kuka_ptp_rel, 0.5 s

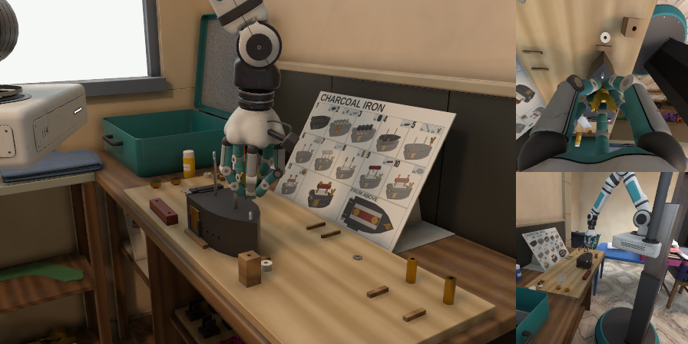R joints -5 26 125 12 33 -161, 469 67 154, -5 11 -99, -90 42 9, 15, tips 0 -16 147, 16 -5 146, 10 13 146, -9 12 147, -13 -4 147. Torso joints 768. Base. Camera 398 -746 428, 10 95 -29, 99 -10 -1

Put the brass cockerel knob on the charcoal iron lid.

PTP_REL {A1 -0.65, A2 3.39, A3 0.22, A4 0.19, A5 -4.78, A6 -0.02}
GRIP(0.9)
